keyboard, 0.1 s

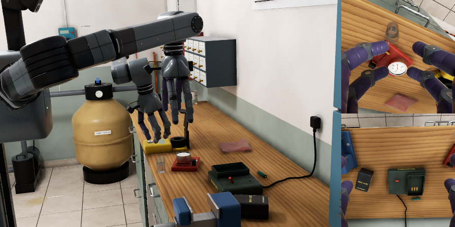R 4 286 1220, 0 100 0, -18 0 98, 151, tips 22 -87 176, 22 87 176, -22 87 176, -22 -87 176. L -75 434 1468, 16 98 11, -54 -1 84, 34, tips 22 29 174, 22 -24 174, -22 -24 174, -22 24 174. Camera 578, -1 23 97, 100 5 0

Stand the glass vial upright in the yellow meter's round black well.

L> a3 f13 s4 e6 z16
